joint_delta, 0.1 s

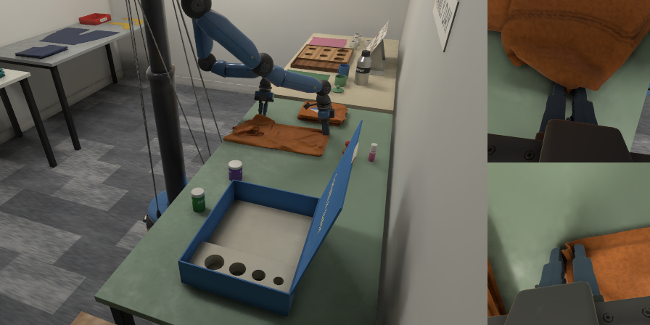R joints -9 39 33 -6 -64 34, 659 -148 16, 16 -7 -98, -40 -92 0, 15. L joints -13 -4 94 24 -92 -97, 369 56 18, -14 -38 -91, -94 35 0, 13. Torso joints 741. Base. Camera 157 -1697 881, 5 83 -55, 100 -7 -1

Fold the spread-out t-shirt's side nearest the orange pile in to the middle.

R500501493500505500493 L500501499500500500497 B500500500
